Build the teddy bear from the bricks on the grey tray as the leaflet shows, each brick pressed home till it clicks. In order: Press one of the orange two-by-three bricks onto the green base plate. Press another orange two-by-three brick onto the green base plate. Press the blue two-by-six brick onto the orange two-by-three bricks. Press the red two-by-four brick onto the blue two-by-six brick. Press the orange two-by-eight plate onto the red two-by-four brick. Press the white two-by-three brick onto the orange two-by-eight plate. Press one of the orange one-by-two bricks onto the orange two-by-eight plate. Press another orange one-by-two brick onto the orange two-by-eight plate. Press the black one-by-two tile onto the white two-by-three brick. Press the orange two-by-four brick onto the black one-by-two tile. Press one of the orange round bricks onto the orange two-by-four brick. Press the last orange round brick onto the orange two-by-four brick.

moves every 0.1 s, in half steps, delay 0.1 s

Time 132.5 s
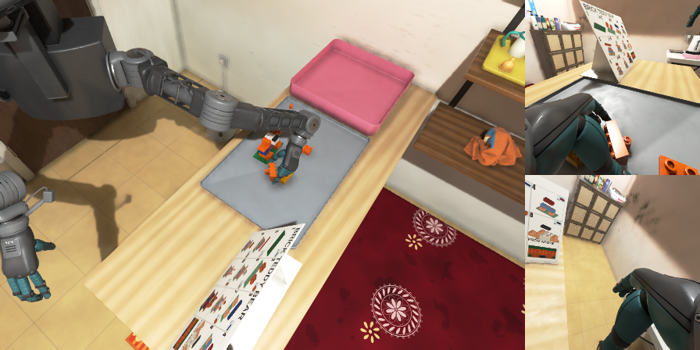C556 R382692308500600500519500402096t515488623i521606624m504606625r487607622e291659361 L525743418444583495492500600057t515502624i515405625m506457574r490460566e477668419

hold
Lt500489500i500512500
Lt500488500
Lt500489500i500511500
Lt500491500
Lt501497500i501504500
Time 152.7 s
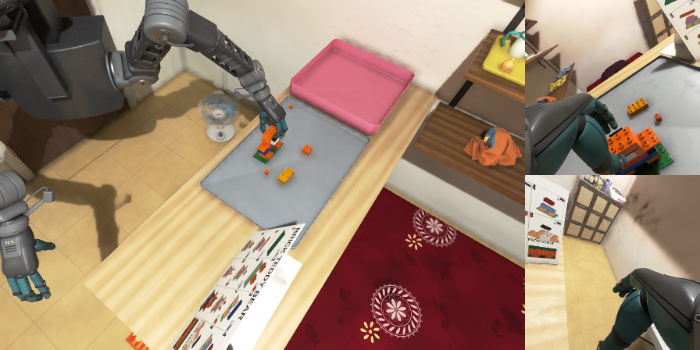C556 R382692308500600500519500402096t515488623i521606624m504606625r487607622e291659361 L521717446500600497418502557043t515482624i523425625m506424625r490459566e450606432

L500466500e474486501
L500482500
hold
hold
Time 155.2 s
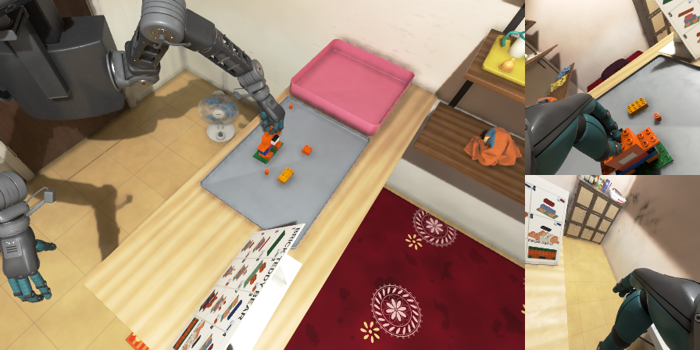C556 R382691308500600500519500402096t515488623i521606624m504606625r487607622e291659361 L520717446501600500418501557002t515463624i523447624m506446624r490459566e448605432

Li501495503
L478532511504500506500i501494504m501495503
L484520508502500504500i502493504m500494503
L490506506i502492503
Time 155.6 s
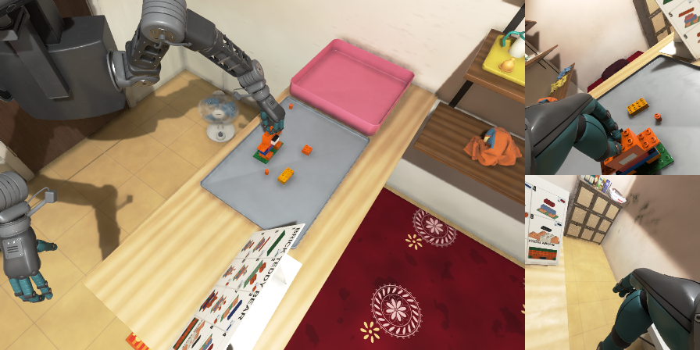C556 R383692308500600500519500402096t515488623i521606624m504606625r487607622e291659361 L520717446501600500418501557002t515463624i523447624m506446624r490459566e448605431

L496490504502500502500m500496502
L500468500i501494501m500498501
L502450498i500499500m500501500
L502460498i499503499m500503499
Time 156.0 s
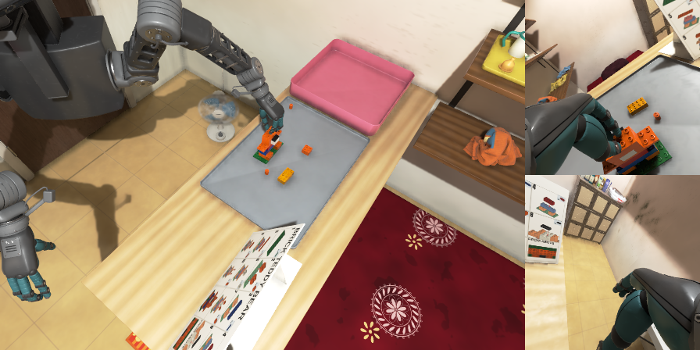C556 R381692308500600500519500402096t515488623i521606624m504606625r487607622e291659361 L519715447500600500418500557008t515463624i525440627m506440627r490459566e446604431

L500484500i499504498m500503498
L500498500
hold
hold
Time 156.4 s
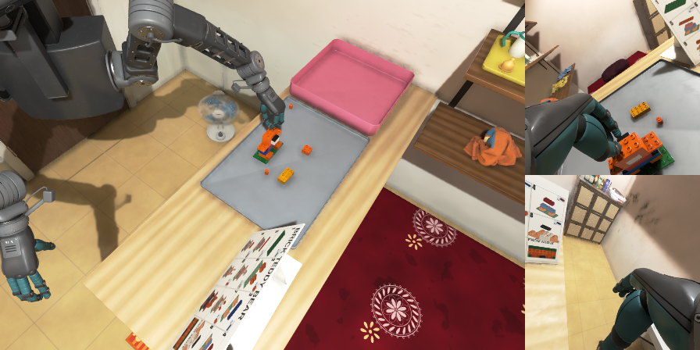C556 R381692308500600500519500402096t515488623i521606624m504606625r487607622e291659361 L520709446500600500418500557005t515463624i524443625m506444625r490459566e442603430

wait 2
Lt500505501i500493502m500503498
Lt499520503i499477504m499512485
Lt500537502i498463502m499516466
Lt500542498i494461497m498509458
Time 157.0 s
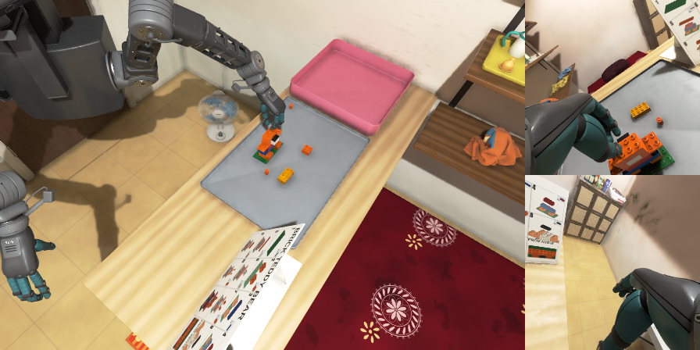C556 R382692308500600500519500402096t515488623i521606624m504606625r487607622e291659361 L520709446500600500418500557013t515469626i524435628m507449620r490459566e442603430

Lt501531496i495473495m501501469
Li494487496m502497483
hold
hold
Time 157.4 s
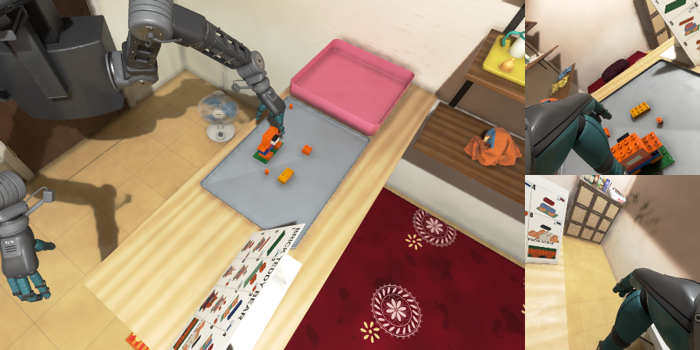C556 R382692308500600500519500402096t515488623i521606624m504606625r487607622e291659361 L520709446500600500418500557069t515510624i518396624m506457577r490459566e442603430

Lt500501500
hold
hold
L500490498t500489502i499505502e492494506
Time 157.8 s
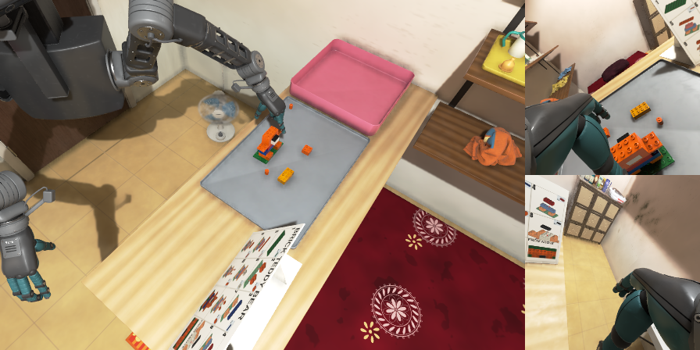C556 R381692308500600500519500402096t515488623i521606624m504606625r487607622e291659361 L520709446500600500418500557072t515513623i516395624m506457574r490459566e442603430

L500484494t500483502i499511502
L500486482500504500500t500485501i500511501
L497498472500508500500t500490500i500512500
L499508460500512500500t500490500i500510500
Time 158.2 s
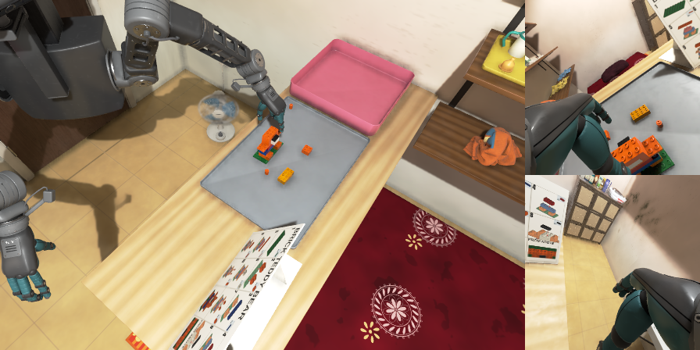C556 R382692308500600500519500402096t515488623i521606624m504606625r487607622e291659361 L520707444500600500419500558050t515496625i515406626m506457574r490459566e440602430

L499514454500516500500t500487500i500511500
L499520450500522500500t500488500i500511500
L497526448500528500500t500490500i500511500e518506504
L497530448498530500500t500501500i500504500
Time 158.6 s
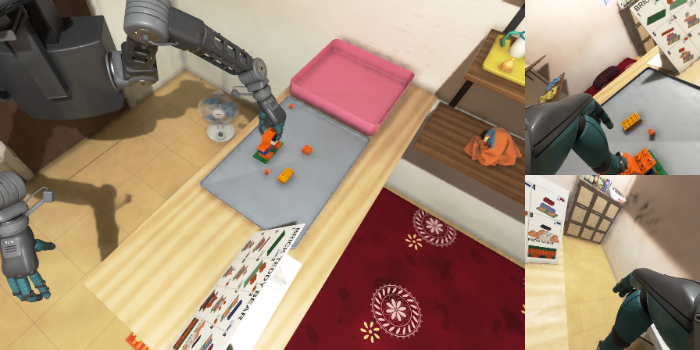C556 R381692308500600500519500402096t515488623i521606624m504606625r487607622e291659361 L519710435500600500427500568030t515483625i515420626m506457574r490459566e441603428

L499532448498532500500t500491498i501511498m500500498r500500499
L499534450500532500500t500498500i500505500m499500500r500500501
L499538454500532500500t500496500m500500501
L497544460500530500500t501489498i501511498m500500499r500500499
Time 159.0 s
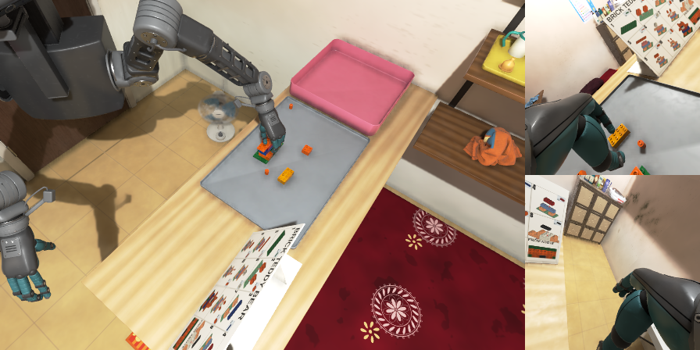C556 R382692308500600500519500402096t515488623i521606624m504606625r487607622e291659361 L519717424500600500443500582020t515478624i515429625m506457574r490459566e446606428

L499548468500528500500t500499500i500501500m500499500r500501500
L499548478500522500500
L500544488498516500500i499494501m500500501r500500501e538522509
L500538494498512500500e532518511
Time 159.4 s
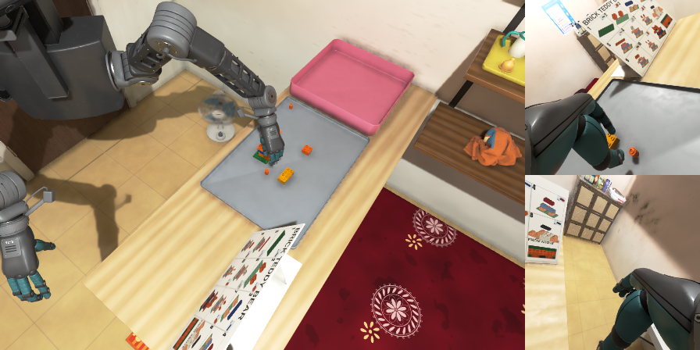C556 R382692308500600500519500402096t515488623i521606624m504606625r487607622e291659361 L519726419500600500459500591017t515475624i516431625m506456574r490460566e453611427

L500534498500508500500e526516507
L502530498t500501500
L500526500
L500522500
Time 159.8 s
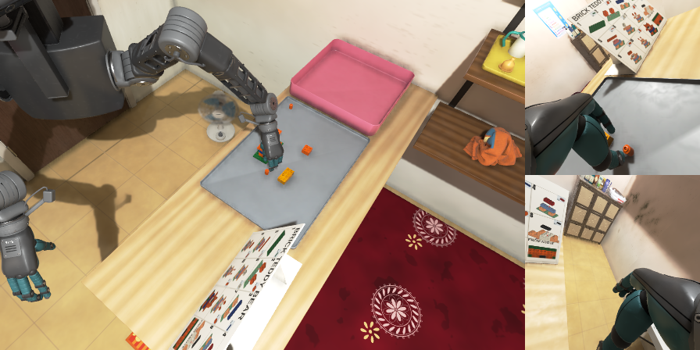C556 R382692308500600500519500402096t515488623i521606624m504606625r487607622e291659361 L519733418500600500463500593019t515477624i515429625m506456574r490460566e459615429

L500518502
L500510500
hold
hold
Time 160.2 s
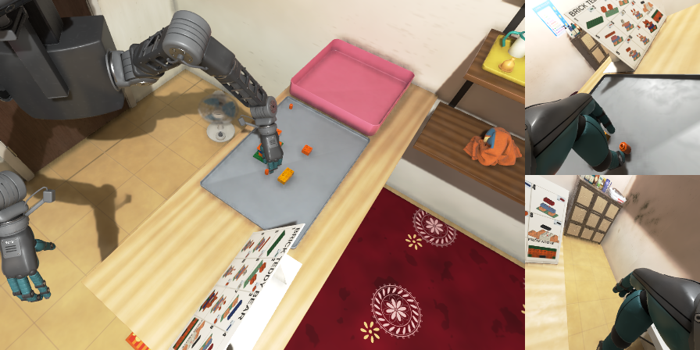C556 R382692308500600500519500402096t515488623i521606624m504606625r487607622e291659361 L519736418500600500463500593020t515477624i515429625m506456574r490460566e461617429

hold
L500512500
L498522500498500500500
L498530502
L498528502
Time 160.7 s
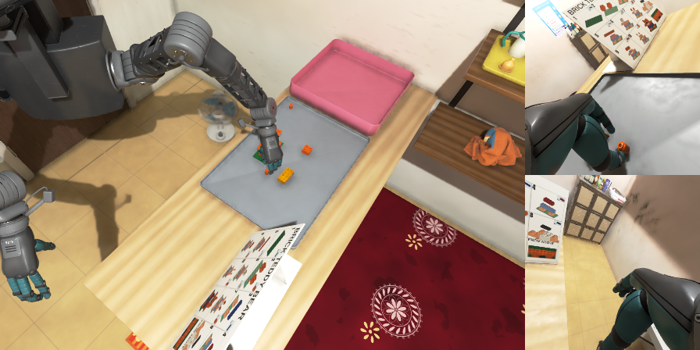C556 R382692308500600500519500402096t515488623i521606624m504606625r487607622e291659361 L519738418500600499463501593020t515477624i515429625m506456574r490460566e463619429

L500524500
L500520498
hold
L500504500
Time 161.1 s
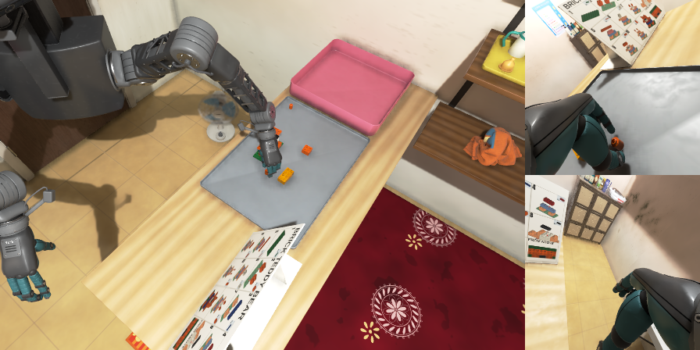C556 R382692308500600500519500402096t515488623i521606624m504606625r487607622e291659361 L518743418500600499463501593020t515477624i515429625m506456574r490460566e465621429

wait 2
Lt500495500i500504500
hold
Lt500495500i500504500
Lt500495500i500504500
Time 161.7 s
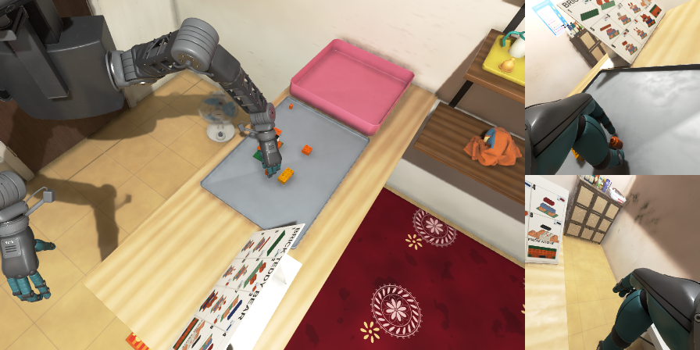C556 R381692308500600500519500402096t515488623i521606624m504606625r487607622e291659361 L518743418500600499463501593015t515474624i515432625m506457574r490460566e465621429

Lt500496500i500504500
Lt500496500i500505500
Lt500496500i500505500
Lt500496500i500505500
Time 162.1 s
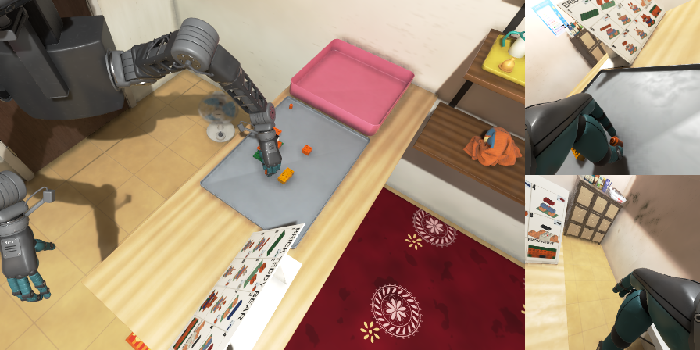C556 R382692308500600500519500402096t515488623i521606624m504606625r487607622e291659361 L518743418500600499463501593008t515469624i516436625m506457574r490460566e465621429

Lt500496500i501505500
Lt500497499i500503499
Lt501490497i502509497m500500498r500500498
Lt501484494i502515494m500500497r500500497
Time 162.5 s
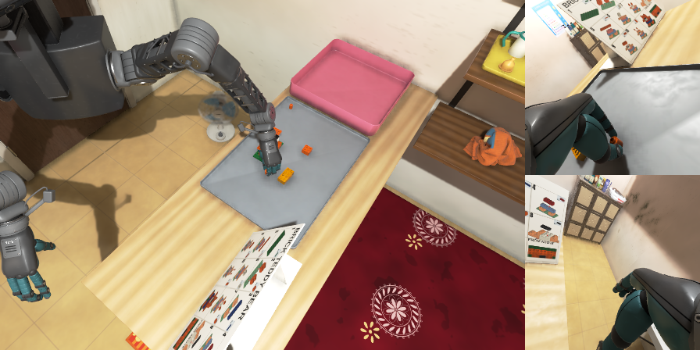C556 R382692308500600500519500402096t515488623i521606624m504606625r487607622e291659361 L518743418500600499463501593004t515467625i516440626m506457574r490460566e465621429

Lt501483494i502516494m500500497r500500497
Lt501483494i502517494m500500497r500500497
Lm500500497r500500497
Lm500500497r500500497
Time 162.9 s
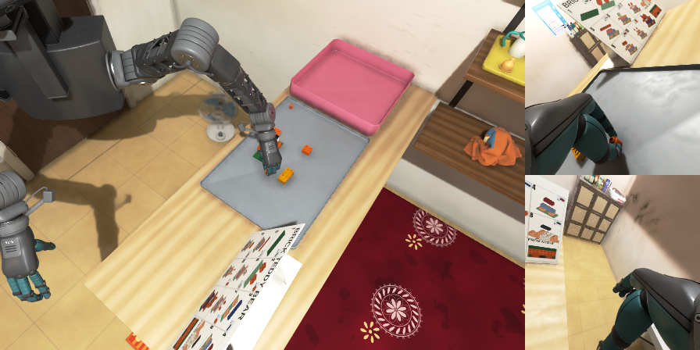C556 R382692308500600500519500402096t515488623i521606624m504606625r487607622e291659361 L518743418500600499463501593002t515465624i516441625m506456571r490460563e465621429

Lt502483494m500500497r500500497
hold
L500496500m500500497r500499497
L500490500e496492506
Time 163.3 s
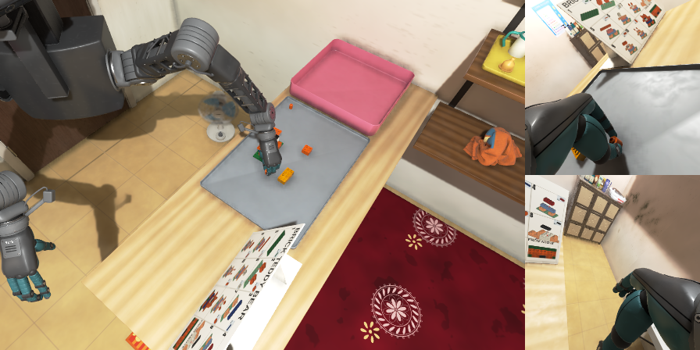C556 R382692308500600500519500402096t515488623i521606624m504606625r487607622e291659361 L518743418500600499463501593002t515466624i516441625m506456567r490460559e465621429

L500482500m500500497r500499498
L502476500
L500470500m500499498r500499499
L500468500
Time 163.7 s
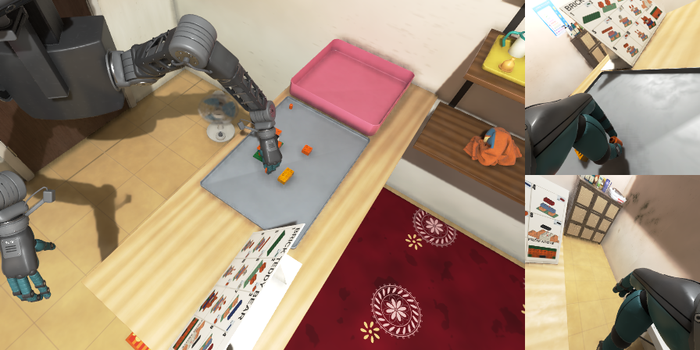C556 R382692308500600500519500402096t515488623i521606624m504606625r487607622e291659361 L519740418500600499463501593002t515466624i516441625m507456564r490458557e464619429

L500478500
hold
hold
hold
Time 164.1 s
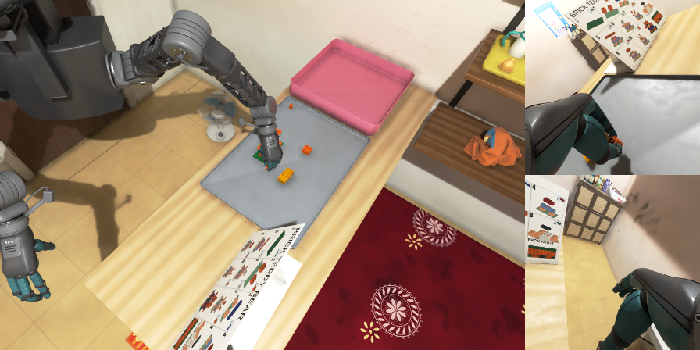C556 R382692308500600500519500402096t515488623i521606624m504606625r487607622e291659361 L519736418500600499463501593003t515466624i516441625m507455563r490458556e461617429

L500482500
L500464500
L500442506e466468503
L498432514500498500500e460464507
L501424534500496500500e458462511
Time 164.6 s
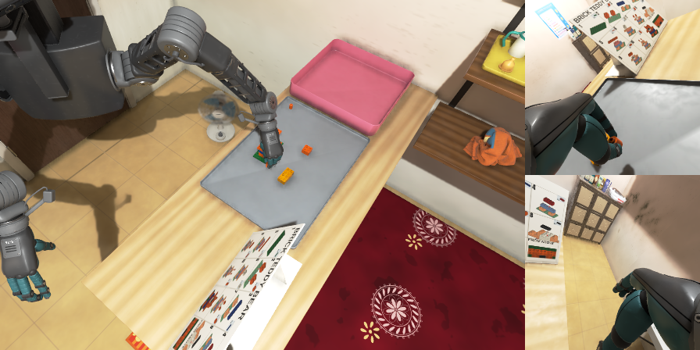C556 R381692308500600500519500402096t515488623i521606624m504606625r487607622e291659361 L518730418500600499463501593003t515465624i516441625m507455563r490458556e457613429

L499428554500494500500e464466515
L500438568500492500500e474470521
L500450570500492500500
L500466564
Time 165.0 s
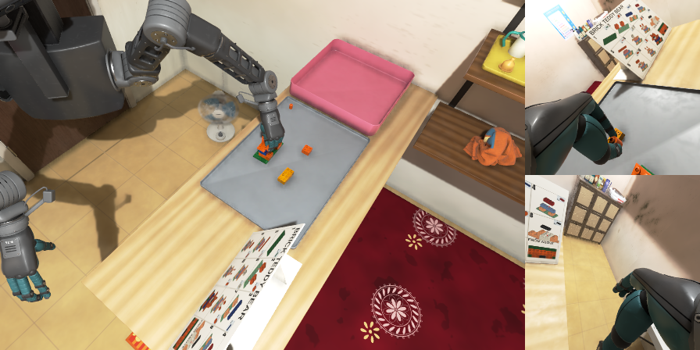C556 R382692308500600500519500402096t515488623i521606624m504606625r487607622e291659361 L518715428501600499459501591003t515465624i516441625m507455563r490458556e450606432

L499480554500496500500
L501500536500498500500
L500514520
L500516508
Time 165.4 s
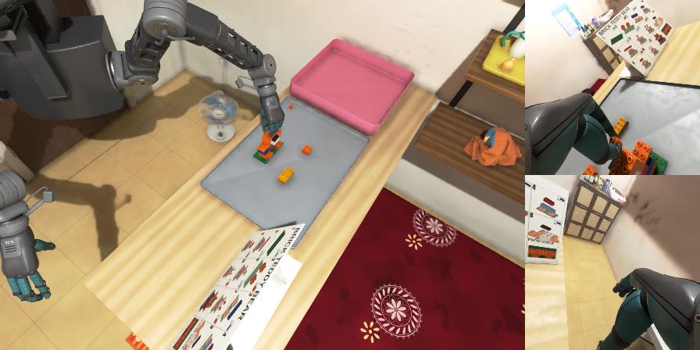C556 R382692308500600500519500402096t515488623i521606624m504606625r487607622e291659361 L518711439501600499457502590003t515465624i516441625m507455563r490458556e450604435

hold
hold
hold
L502506500
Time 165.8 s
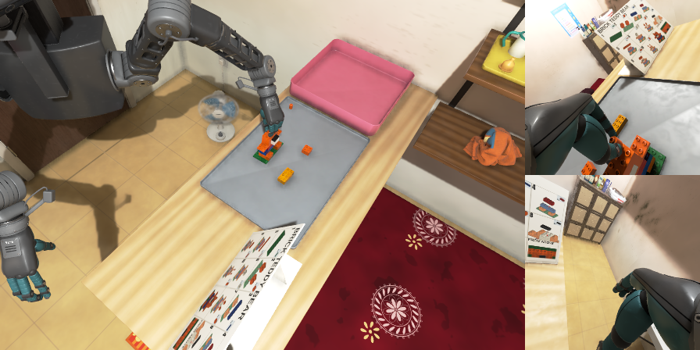C556 R381692308500600500519500402096t515488623i521606624m504606625r487607622e291659361 L518713440501600499457502590003t515465624i516441625m507455563r490458556e451605436

L502512500500500498500
L502514502
L500510502
L500506500
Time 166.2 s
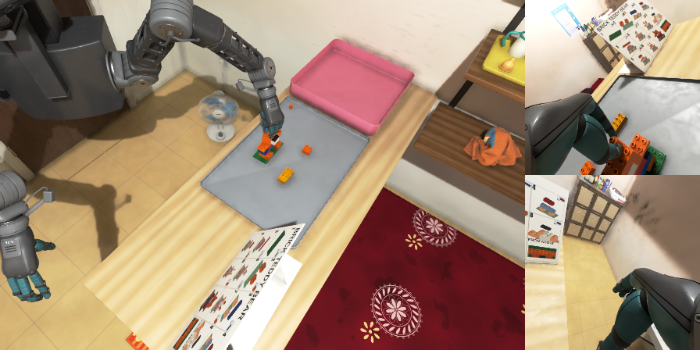C556 R381692308500600500519500402096t515488623i521606624m504606625r487607622e291659361 L519715440502600499457502590003t515465624i516441625m507455563r490458556e452605436

L500506498
hold
L502502498
L502500500
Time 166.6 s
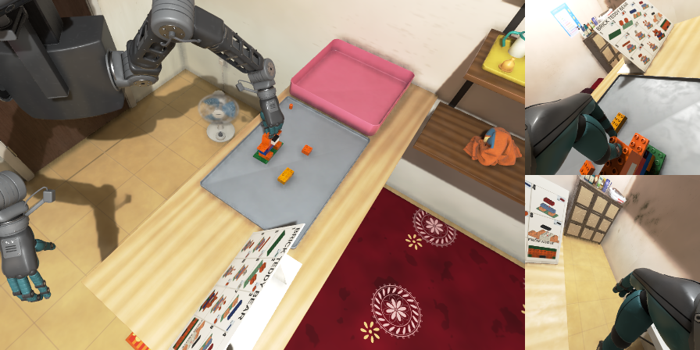C556 R382692308500600500519500402096t515488623i521606624m504606625r487607622e291659361 L519716440502600499457502590003t515465624i516441625m507455563r490458556e453606436

L502502504
L498502506
L494500504
L492500500
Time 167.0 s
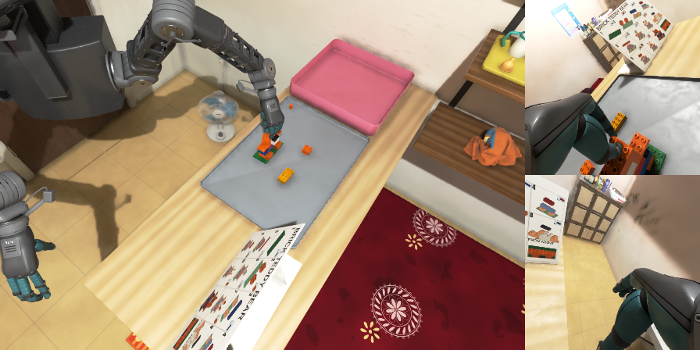C556 R382692308500600500519500402096t515488623i521606624m504606625r487607622e291659361 L519716440502600499457502590003t515465624i516441625m507455563r490458556e453606436

L494502498
L498502494
L502502492
L504500496
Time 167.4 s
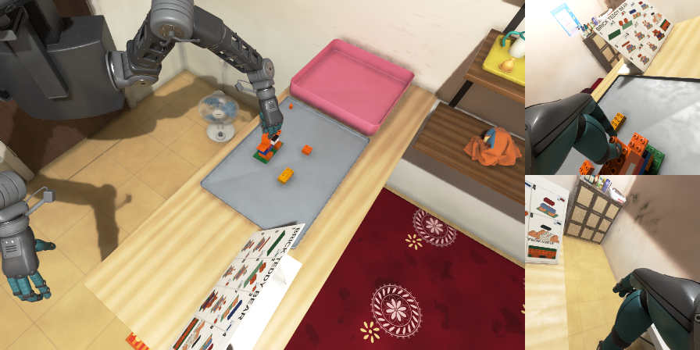C556 R382692308500600500519500402096t515488623i521606624m504606625r487607622e291659361 L518716440502600499457502590003t515465624i516441625m507455563r490458556e453606436

L506500500
L506500504
L504500506e504498510
L498500504
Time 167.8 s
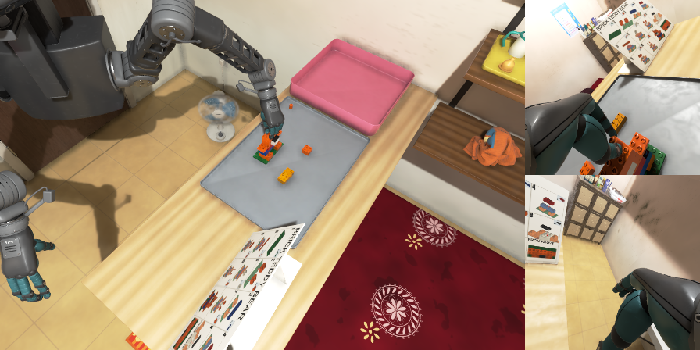C556 R381692308500600500519500402096t515488623i521606624m504606625r487607622e291659361 L519716440502600499457502590003t515465624i516440625m507455563r490458556e453606436

L496502502
L496504500
L500504498
L500506500t503484495m500500499r500499499
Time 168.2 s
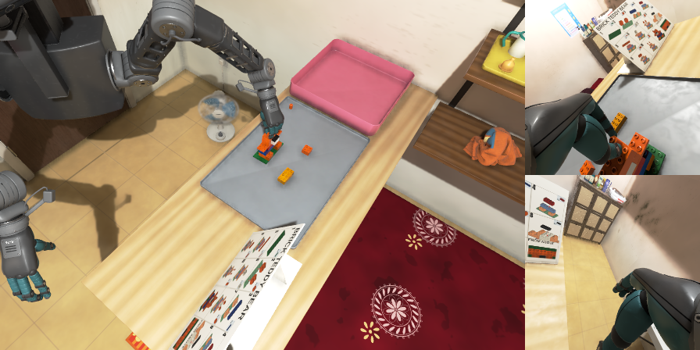C556 R382692308500600500519500402096t515488623i521606624m504606625r487607622e291659361 L519716440502600499457502590003t515465624i516441625m507455563r490458556e453606437

L498508502
hold
L498504500
L498502500
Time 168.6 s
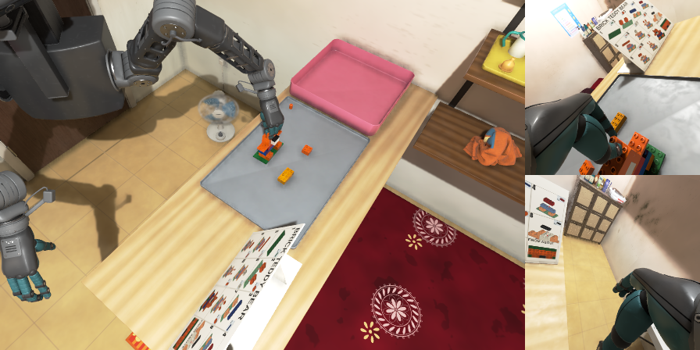C556 R382692308500600500519500402096t515488623i521606624m504606625r487607622e291659361 L519716440502600498457502590003t516465624i516441625m507455562r490457555e454606437

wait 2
L500502500t501492497i502509497
Lt500499500i500501500
Lt500502500i500498500
Lt500504500i499496500
Lt500507500i499493500m500500502r500501503
Li500493500m500503504r500501505
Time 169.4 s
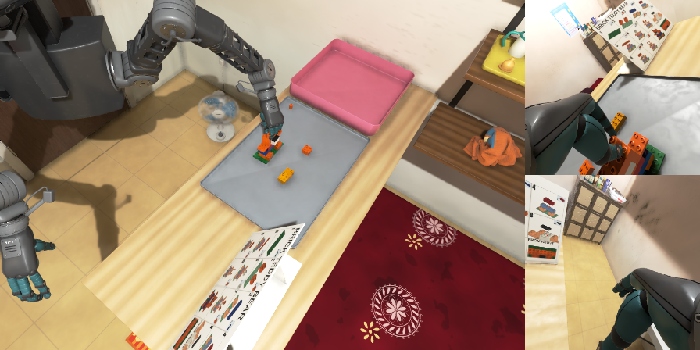C556 R382692308500600500519500402096t515488623i521606624m504606625r487607622e291659361 L519717440502600499457502590007t516468624i515438626m507455562r490457555e454606437

Li500496500m500500506r500501505
Li500499500m500502506r500501505
Li500501500m500500507r500501505
Lr500501504
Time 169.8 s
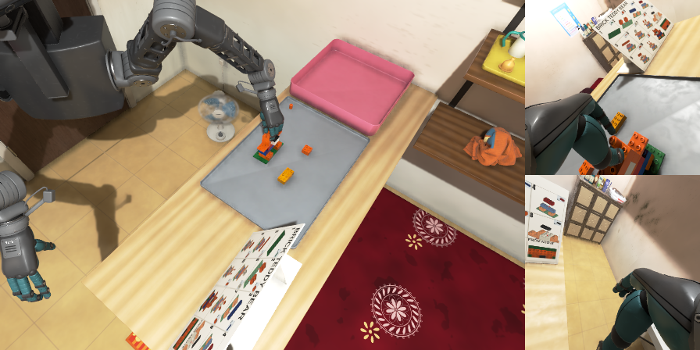C556 R382692308500600500519500402096t515488623i521606624m504606625r487607622e291659361 L519717440502600499457502590015t515474624i515432626m507456568r490458561e454606437

Lr500501503
Lm499499502
hold
hold
L500492500
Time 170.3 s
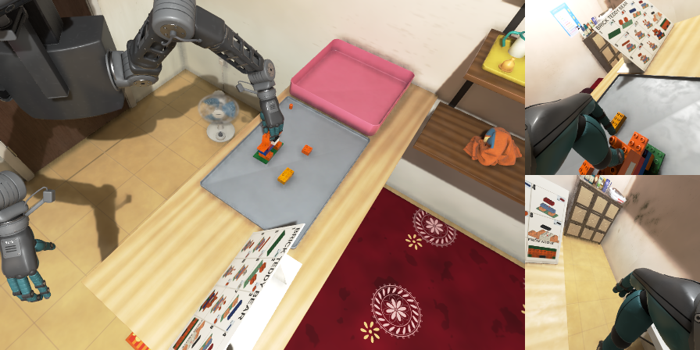C556 R382692308500600500519500402096t515488623i521606624m504606625r487607622e291659361 L519717440502600499457502590015t515474624i515433626m506456574r490460566e454606437

L500480500
L500470500
L500466500
L500472500
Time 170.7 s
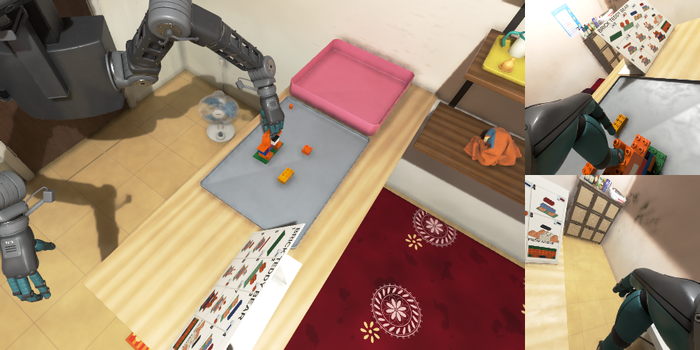C556 R381692308500600500519500402096t515488623i521606624m504606625r487607622e291659361 L519712440502600499457502590015t515474624i515433626m506456574r490460566e451604436

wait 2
L498500500
hold
L500500498
L506502490500500502500
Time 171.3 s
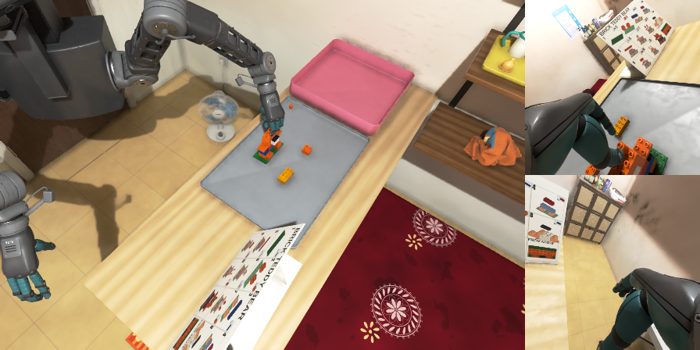C556 R381692308500600500519500402096t515488623i521606624m504606625r487607622e291659361 L518710440502600499457502590015t515474624i515433626m506456574r490460566e449604435

L510502482
L511502478502500502500
L511502478502500502500
L508506486
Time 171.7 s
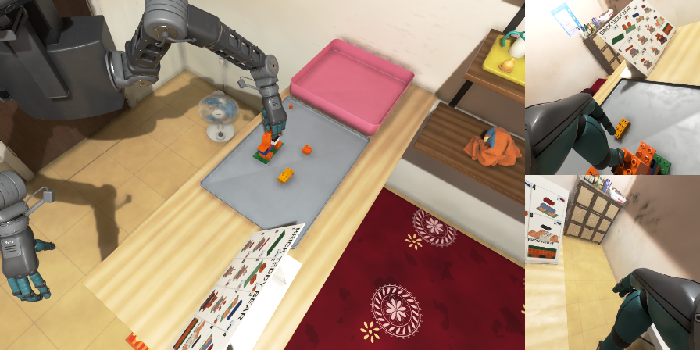C556 R382692308500600500519500402096t515488623i521606624m504606625r487607622e291659361 L520710437501600499457501590015t515474624i515433626m506456574r490460566e450605434

L502510496
L498512502e506500508
L498514502e506500508
L498512500500500502500e506502504
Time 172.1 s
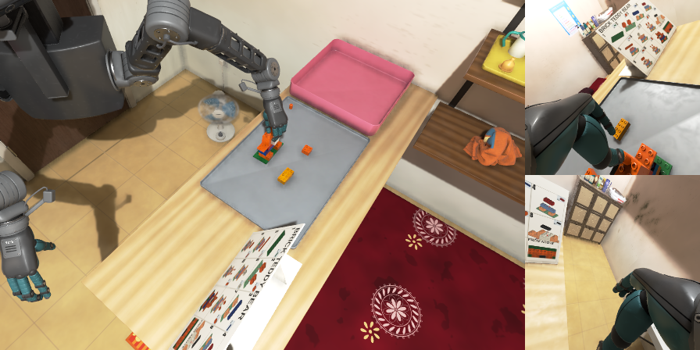C556 R382692308500600500519500402096t515488623i521606624m504606625r487607622e291659361 L521712436500600500457500590015t515474624i515433626m506456574r490460566e451606433

L498510500
Lt500499500
L496508500500500500500
L498506500
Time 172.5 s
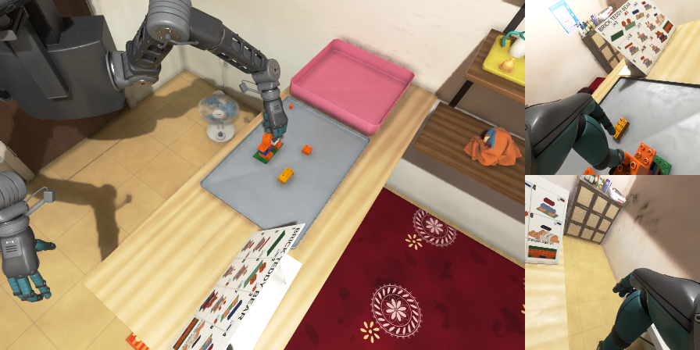C556 R382692308500600500519500402096t515488623i521606624m504606625r487607622e291659361 L521713436499600500457500590015t515474624i515433626m506456574r490460566e451606434

L498502500t500499500
L500494500
L502484498498500498500
L502464498t500499500
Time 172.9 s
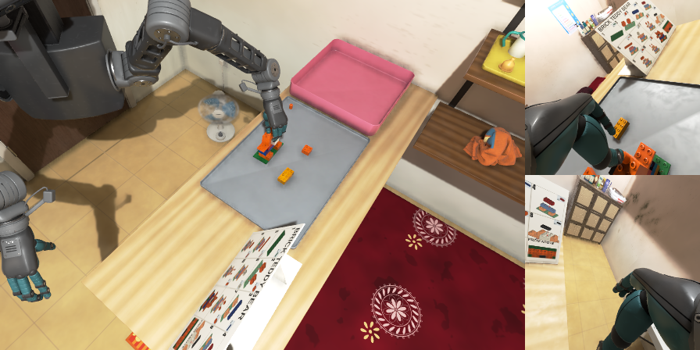C556 R381692308500600500519500402096t515488623i521606624m504606625r487607622e291659361 L521712436499600500457499590014t515474624i515433626m506456574r490460566e451606433

L502450498
L500462500
L500484500t500501500
hold
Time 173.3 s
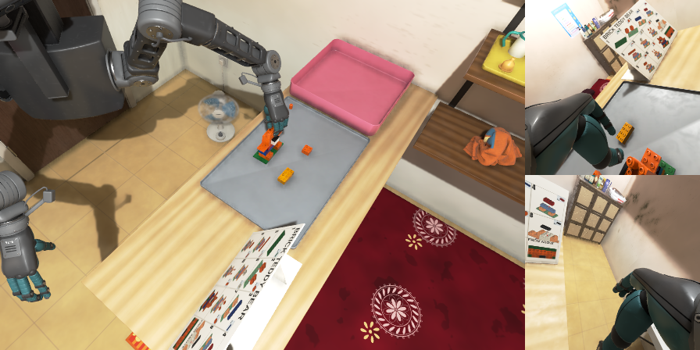C556 R382692308500600500519500402096t515488623i521606624m504606625r487607622e291659361 L521704435500600500457501590014t515473624i515433626m506456574r490460566e447604433

hold
L506502518500498500500t500504500i500496500
L515506540500494500500
L524508565500488500500e533504529
L530510579500482500500e537506535
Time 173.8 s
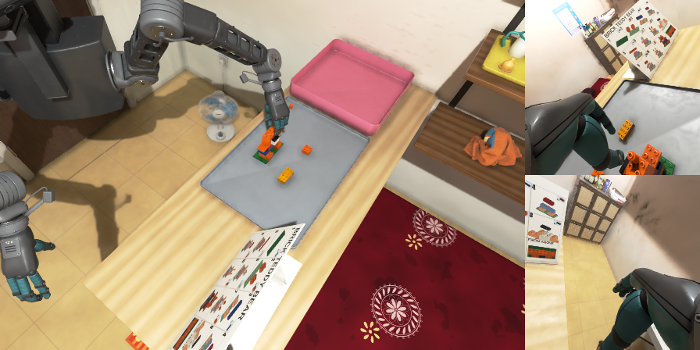C556 R381692308500600500519500402096t515488623i521606624m504606625r487607622e291659361 L522705439500600499455501589019t515476624i516430626m506456574r490460566e449604434

L534514591500478500500e541512537
L538516597500474500500e545516535
L538516601502470500500e548528519
L538516601502468500500e550536507
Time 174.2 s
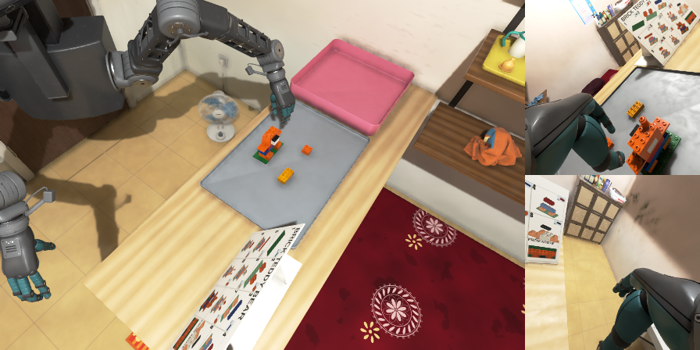C556 R381692308500600500519500402096t515488623i521606624m504606625r487607622e291659361 L529708456500600499443500582020t515478624i516429626m506456574r490460566e457607441

L536518599502468498500
L536518599500466498500
L536520599500466498500
L538524599500468500500
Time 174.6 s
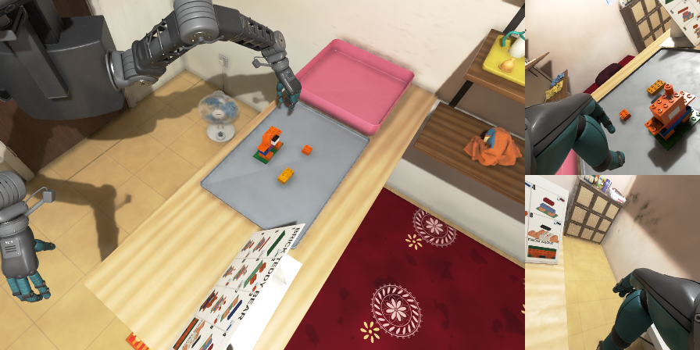C556 R381692308500600500519500402096t515488623i521606624m504606625r487607622e291659361 L536711476500600500426500567020t515478624i516429626m506456574r490460566e467613445

L536530597502470500500
L534538593502472498500
L530550581502476498500e547556533
L526562567500478498500e545560529
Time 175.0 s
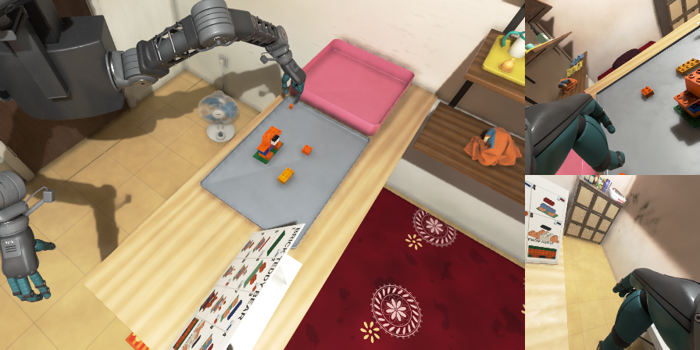C556 R382692308500600500519500402096t515488623i521606624m504606625r487607622e291659361 L543717496500600500413500550020t515478624i516429626m506456574r490460566e476621453

L517566544500484498500e533550525
L509562522e521532526
L502552506502498500500
L502540500
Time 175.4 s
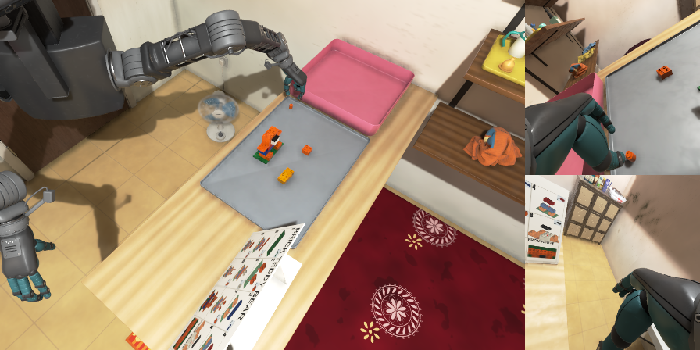C556 R381692308500600500519500402096t515488623i521606624m504606625r487607622e291659361 L547730506500600500408500540020t515478624i516429626m506456574r490460566e483631459

L500522498
L500508500
hold
L500500500
